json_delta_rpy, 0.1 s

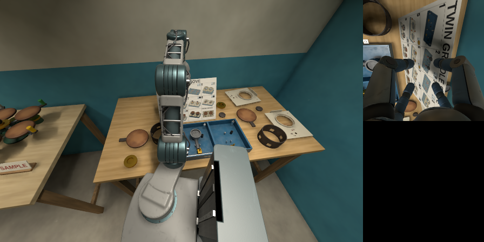R 47 -597 278, 0 -17 -98, -49 -86 15, 66, tips 0 -42 158, 44 0 158, 0 43 158, -45 0 158. Base. Head -83 49. Camera -50 85 714, 9 -65 -75, -99 -13 0

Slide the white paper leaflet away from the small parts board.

{"arm": {"position": {"x": -6.6, "y": -15.5, "z": 5.5}, "rotation": {"roll": -0.3, "pitch": 0.0, "yaw": 0.0}, "grip": 0.38, "thumb": {"thumb_x": 0.0, "thumb_y": 1.0, "thumb_z": -1.5}, "index": {"index_x": -3.0, "index_y": 0.0, "index_z": -0.6}, "middle": {"middle_x": 0.0, "middle_y": -2.9, "middle_z": -0.6}, "ring": {"ring_x": 2.5, "ring_y": 0.0, "ring_z": -0.6}}}
